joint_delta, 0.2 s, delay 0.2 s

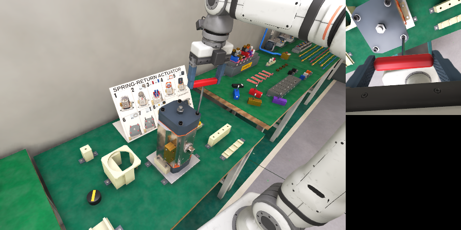R joints -1 -7 100 0 87 9, 424 10 1159, 1 0 -100, -14 -99 -1, 89. Torso joints 393. Base. Camera 59 390 1451, 61 -46 -65, -54 -84 8

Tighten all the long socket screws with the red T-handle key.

R467497475500527473490
